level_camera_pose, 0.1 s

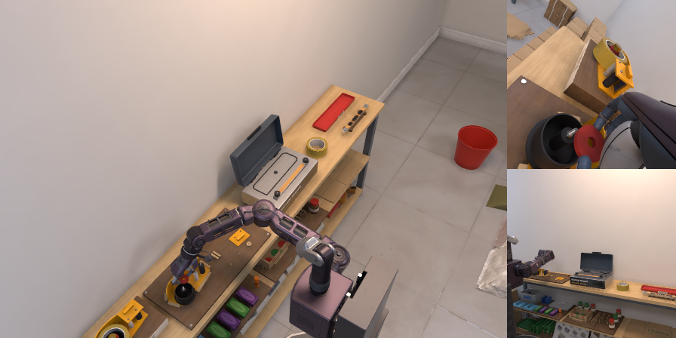R -315 1511 890, 0 100 1, -77 1 -64, 21, tips 13 16 91, 14 61 91, 6 38 53, -9 35 48, -18 35 43. Base. Camera 2390, -2 72 70, 100 3 0
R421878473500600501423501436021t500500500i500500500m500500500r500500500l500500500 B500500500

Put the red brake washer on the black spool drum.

R421879467500600501423501436006t501506498i501494498
